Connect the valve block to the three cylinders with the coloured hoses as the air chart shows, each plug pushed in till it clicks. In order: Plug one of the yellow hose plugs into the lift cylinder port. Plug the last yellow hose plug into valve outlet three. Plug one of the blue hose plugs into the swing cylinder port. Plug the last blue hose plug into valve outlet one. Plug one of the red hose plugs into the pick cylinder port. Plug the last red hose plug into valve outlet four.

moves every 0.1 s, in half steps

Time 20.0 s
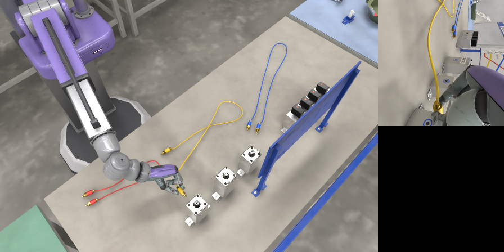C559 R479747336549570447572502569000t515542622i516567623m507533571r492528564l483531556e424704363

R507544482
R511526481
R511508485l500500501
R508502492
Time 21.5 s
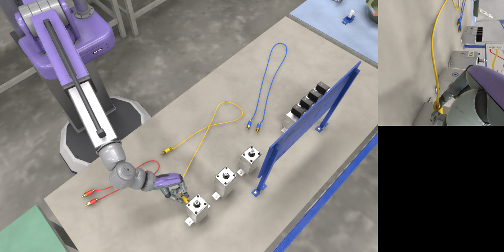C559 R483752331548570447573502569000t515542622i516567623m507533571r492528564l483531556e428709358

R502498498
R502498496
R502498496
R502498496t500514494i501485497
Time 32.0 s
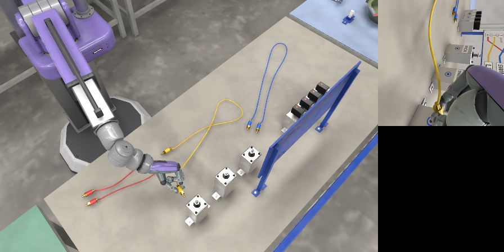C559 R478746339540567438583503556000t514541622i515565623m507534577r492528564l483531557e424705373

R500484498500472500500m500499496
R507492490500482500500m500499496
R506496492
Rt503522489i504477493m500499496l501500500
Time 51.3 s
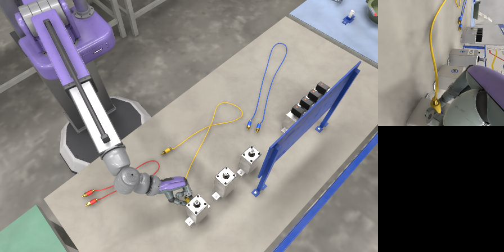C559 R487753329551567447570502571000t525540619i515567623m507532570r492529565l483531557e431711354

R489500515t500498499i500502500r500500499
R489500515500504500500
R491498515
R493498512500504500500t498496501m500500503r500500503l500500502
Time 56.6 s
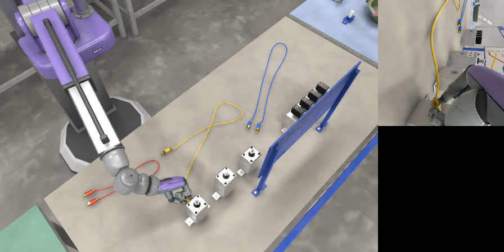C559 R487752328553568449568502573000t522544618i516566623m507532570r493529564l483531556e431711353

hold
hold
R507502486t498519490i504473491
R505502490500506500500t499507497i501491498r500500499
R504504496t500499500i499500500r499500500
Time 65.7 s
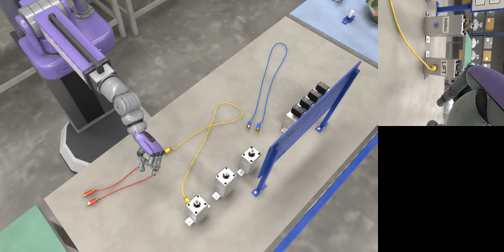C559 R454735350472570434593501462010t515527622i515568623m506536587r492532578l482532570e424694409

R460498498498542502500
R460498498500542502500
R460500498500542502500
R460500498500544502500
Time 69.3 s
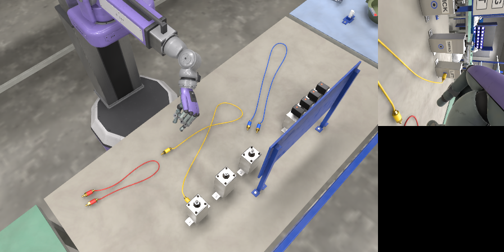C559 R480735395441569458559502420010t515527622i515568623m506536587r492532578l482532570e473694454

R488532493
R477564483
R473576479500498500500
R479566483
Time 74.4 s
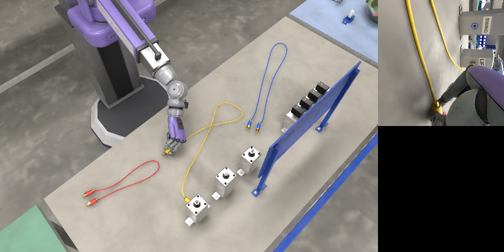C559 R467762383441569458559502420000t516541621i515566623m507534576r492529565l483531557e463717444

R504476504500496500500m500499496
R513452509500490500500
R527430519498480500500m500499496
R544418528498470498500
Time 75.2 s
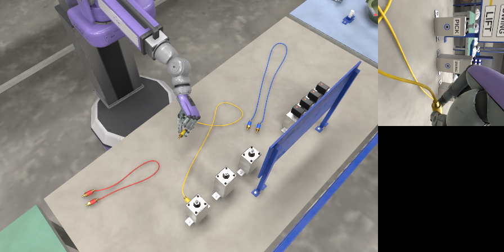C559 R485741393457569441582502442000t515542621i515566623m507533570r492529564l483531557e465699454

R593494555500462500500t503522489i504476493
R593500553500462500500t503524487i504473492
R595502553500460498500t504524487
R593504553500460498500
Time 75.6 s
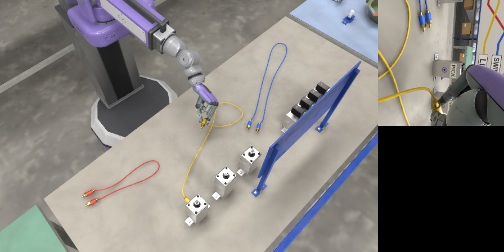C559 R504741403473568432594502466000t515541621i515564623m507533570r492529564l483531557e472699461

R593504555502460498500i504475492
R593504553502460498500
R593502553502460498500
R593504553500460498500
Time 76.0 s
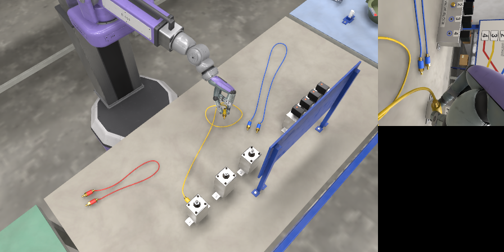C559 R524741414493568427600502492000t516542621i515565623m507533570r492529564l483531557e480700465

R593502551500462498500
R593504551502462500500
R593502551502462500500
R593504553502460498500
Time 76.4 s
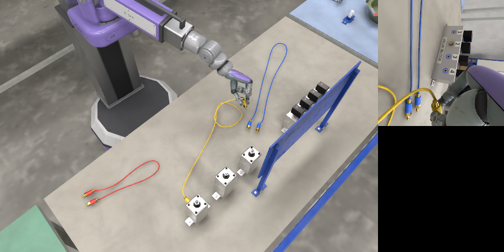C559 R543742425511568428598503518000t516542621i515565623m507533570r492529564l483531557e490700467

R593504551502460498500
R593504551502460498500
R595502551500460498500
R595502547500460498500
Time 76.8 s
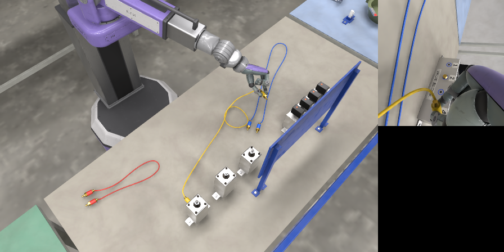C559 R563743435530568433590502543000t516542621i515565623m507533570r492529564l483531557e502701467

R594504531502462500500
R591508511502464500500
R573508486502472498500
R552508471502480498500
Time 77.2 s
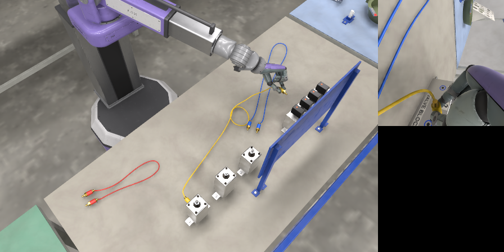C559 R581744438545568442578502563000t516542621i515565623m507533570r492529564l483531557e517703460

R529504474502488498500
hold
hold
Rt502517492i503482495
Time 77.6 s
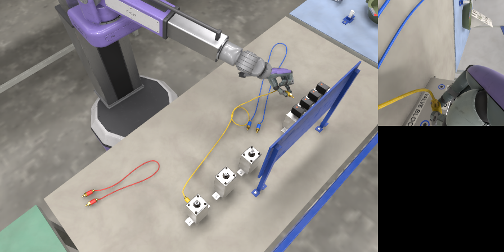C559 R585745435548568445575501567000t516542621i515565623m507533570r492529564l483531557e520704455

Rt501510496i501490498l501500500
R502510494500502500500
R511534481500504500500i501489498
R518544471l500500501
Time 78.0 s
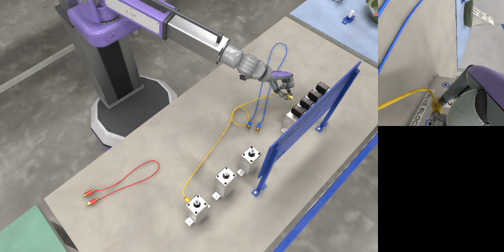C559 R586748434547568444575501566000t516541621i515566623m507533570r492528564l483531556e522706454

R520534471498504500500
R517514477t502512495i502487497
R511504487
R506500492t501511496i501489498
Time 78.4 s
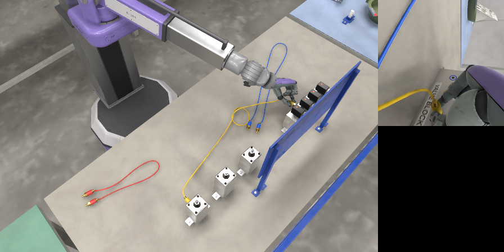C559 R590753429546568443576502564000t516541622i515565623m507533570r492528564l483531556e526711450

hold
R500496496t501514495i502486497
Rt501516493i503483496
R500498496t501519491i503481495
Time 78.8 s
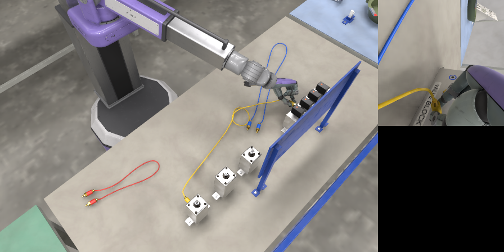C559 R590753429546568443576502564000t516541622i516565623m507533570r492528564l483531556e526711450

Rt501521490i503478494
R500498496t502523488i504475492
Rt502524488i504474492
R502498494
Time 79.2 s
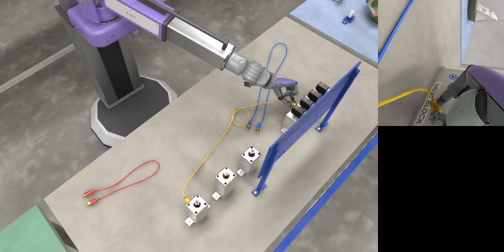C559 R590753428546568443576502564000t516542621i516565623m507533570r492528564l483531556e526711450

Ri502474491
R502498494500500498500
R504498492
R503498490
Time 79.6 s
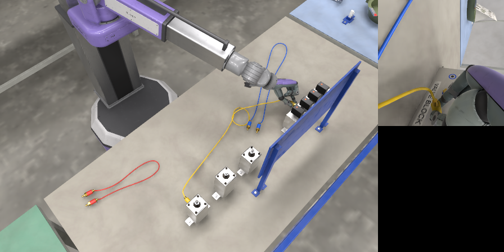C559 R591753428547568443576502565000t517542621i515565623m507533570r492528564l483531556e527711449

R504498492
R504498492
hold
Rt501523488
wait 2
R502500492t502530483i506466487
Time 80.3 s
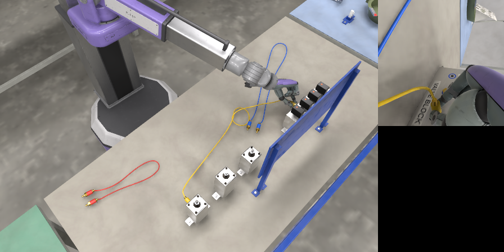C559 R591753428547568443576502565000t517542621i516565623m507533570r492528564l483531556e527711449

R501500490500500500500t502531481i506464485
R503500488
R503498488
R503498484500500500500
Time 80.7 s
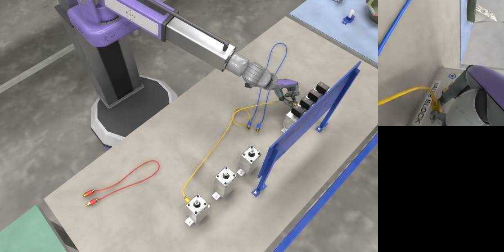C559 R591753428547568444576502565000t517543621i516565623m507533570r492528564l483531556e527711448

R505500482500498500500
R507500480500498498500
R507500480498498498500t503531480
R507500478498498498500
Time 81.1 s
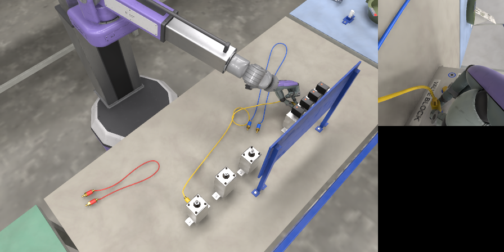C559 R592752426549568445574501568000t518543621i516565623m507533570r492528564l483531556e528711446

R507500480
R505500482500500500500
hold
hold
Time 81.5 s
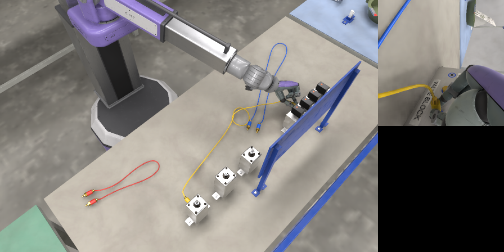C559 R592752426549568446573501569000t518544620i516566623m507533570r492528564l483531556e528710445

R501502488t502524486i504471490
R498502492t500509496i501490498r500500499
R496502494t500499500i501500500r500500501
R494500496i502500500r499500500
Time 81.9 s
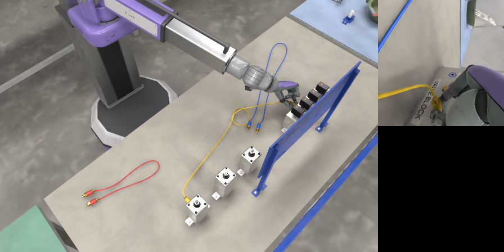C559 R591753426549568446573501568000t518543620i516570623m507533570r493528564l483531557e527711445

R494500498t501498500i501499500r500500499
R492496502i500498500r500500499
R483480513500502500500t500496500i500499500
R471462524500506500500t499492501i500501500m500500504r500500503l500500503
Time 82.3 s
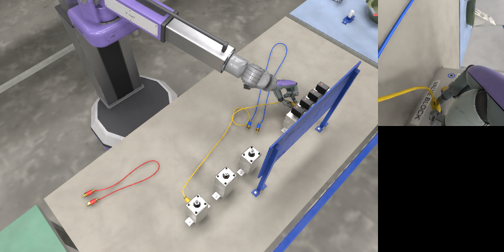C559 R589751427549568445574501567000t518541620i516571623m507532570r493528564l483531557e526710446

R464456530500518500500t498488501i499502499m500501507r500499505l500500505
R460464530500530500500t498489501m500502512r499501508l500501510
R456474529498536500500i499500500l500500506
R453482527498538500500m500502506r499501504
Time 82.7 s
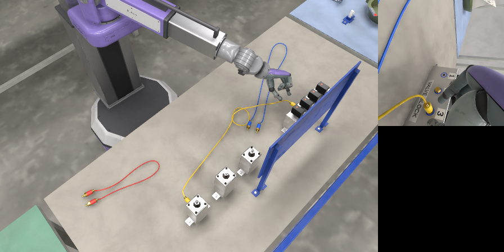C559 R581745433537568436586502551010t516529621i515573623m507534581r492529573l482531565e519704458

R449486523500538500500t499498500i500497500m499502504r500501503l500500502
R449490519500538500500r500501503l500501502
R446494509498540500500i500497500m500501503l500501502
R448496499498540500500m500501502r500501502l500501502
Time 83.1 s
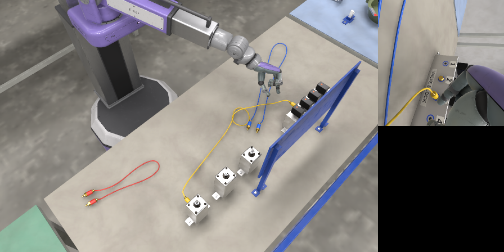C559 R570743435519568429596502527010t515528621i515570623m506536585r492530576l482532567e513702471

R449496485500538500500i500498500m500500502r500501502l500501504
R453498477500538500500
R456502470498540500500m500500501
R458506466498540502500
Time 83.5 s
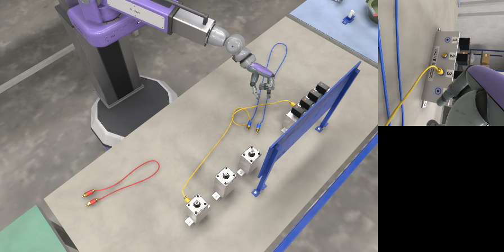C559 R561743431500568426600501501009t515527621i515568623m506536586r492531578l482532570e510702475

R460514464500540502500
R460522464500540502500
R464530468498540500500
R470530474498536500500
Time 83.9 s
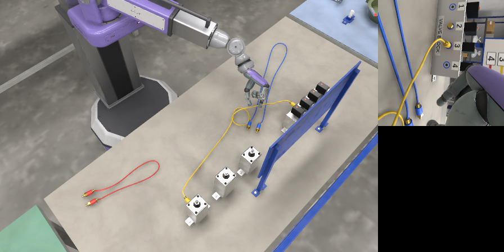C559 R553748424481568429597501475010t515527621i515568623m506536586r492531578l482532570e512706474

R481522483500524502500
R490510493500512502500
R496500498
hold
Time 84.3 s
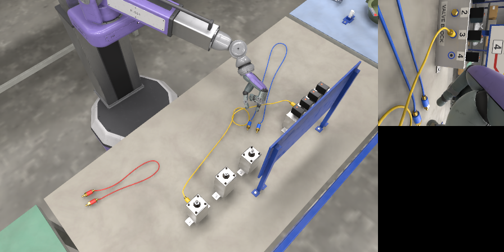C559 R551750423475567431594501467010t515527621i515568623m506536586r492531578l482532570e514708474

hold
hold
R493516478500502500500
R490536459
R487546451500504500500
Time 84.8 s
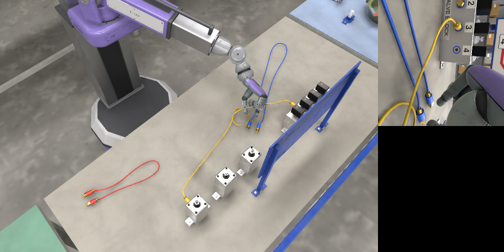C559 R550755417474567431594502466010t515527621i515568623m506536586r492531578l482532570e514711471

R490544461
R490538470
R493530482
R496516492
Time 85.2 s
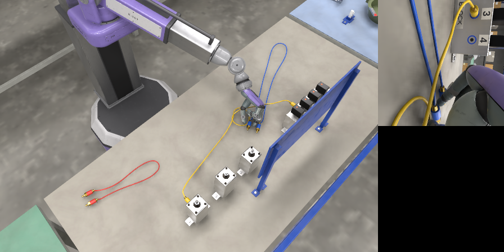C559 R549762412473567431594502465010t515527621i515568623m506536586r492531578l482532570e514718465

hold
Rt500500501
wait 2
Rt501502500i500497500
Rt501506500i500495500
hold
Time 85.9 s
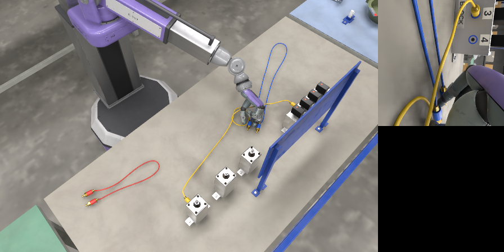C559 R549763412473567431594502465008t514528622i515567623m506536586r492531578l482532570e514719465

Rt501506500i501495500
Rt501506499i501495499
Rt501506500i500499500
hold
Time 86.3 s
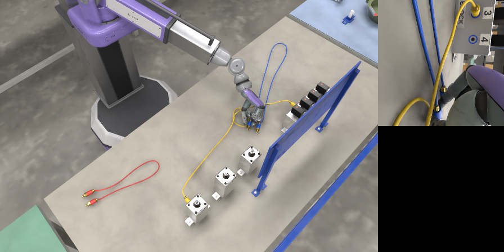C559 R549763412473567431594502465000t514534622i516562622m506536586r492531578l482532570e514719465

Rt501505500i499504501
Rt502507499
Rt502507499
Rt502507499
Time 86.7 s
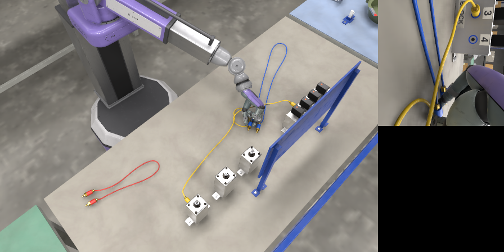C559 R549763412473567431594502465000t514537623i515566623m506536587r492531578l482532570e514719465

Rt501507499
hold
Rt501507499
Rt502509497i501493499
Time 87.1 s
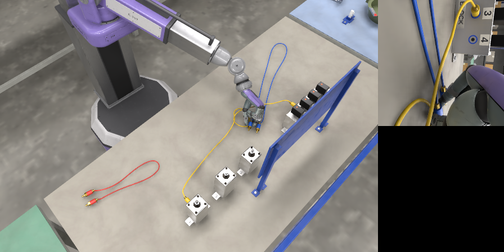C559 R549763412473567431594502465000t513538623i515567623m506537587r492531578l482532570e514719465

Rt504519491i503482496m500498496r500499496l501499498
Rt505528485i505473491l501499496
Rt505530484i505472490m500498496r500499496
Rt504526487i502475492m500498496r500499496l502499496
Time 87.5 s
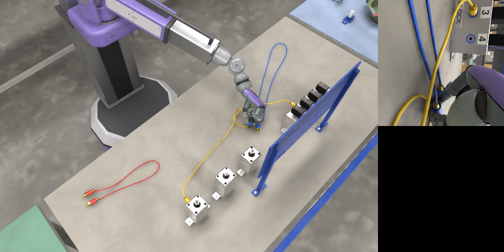C559 R549761412473567431594501465000t514541622i521564623m506537585r492530575l483531567e514718465

Rt505527486i499473490m500498496r500499496l501500496
Rm501498496r500499496l501500496
Rm501498496r500499496l501499496
Rr500499496l501500496
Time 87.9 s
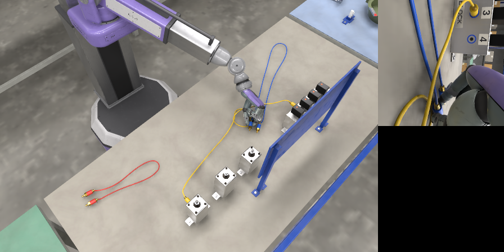C559 R549762412473567431594501465000t512541622i518564623m506537584r492529571l484531562e514719465

R496500500m500498496r500499496
R492482496502496500500r500499496l500500498
R483458491502490500500m500498496r500500496l500500498
R467434478500480500500t506524488i500477492
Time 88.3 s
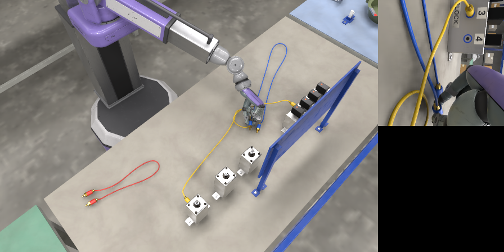C559 R548759411476568430595501468000t512541622i520563623m506537583r492528567l484531558e511715464

R450428467500470500500t506522490i499480494m500498496r500500497
R435434454502464500500t507524488i500477492r500500497
R425446444502462500500t507527486i503474491m500499496
R420464438500462500500t507528485i505473490m501499496
